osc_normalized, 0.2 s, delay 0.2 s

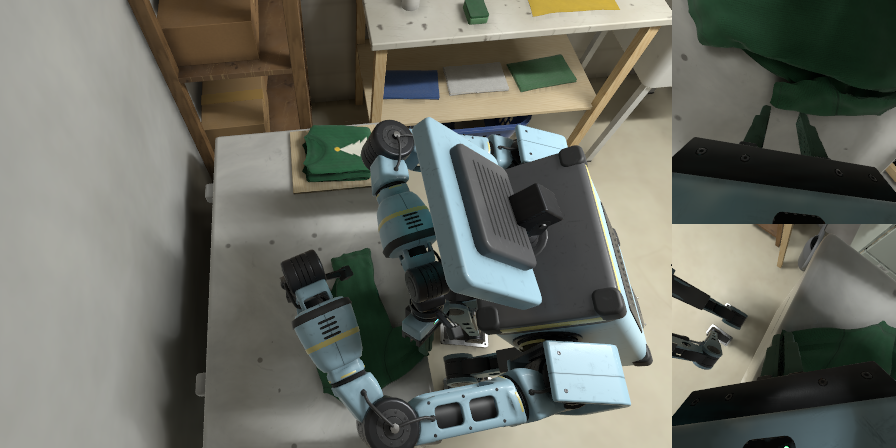R 301 159 885, -10 40 -91, 66 71 25, 4. L 565 81 926, 1 -2 -100, -13 99 -2, 37. Base. Camera 467 416 1940, 4 -47 -88, -100 -4 -3

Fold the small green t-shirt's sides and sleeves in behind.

[0.000, 0.000, 0.000, 0.000, 0.000, 0.000, 0.89, 0.009, -0.030, -0.016, 0.013, 0.007, 0.001, 0.33, 0.000, 0.000, 0.000]
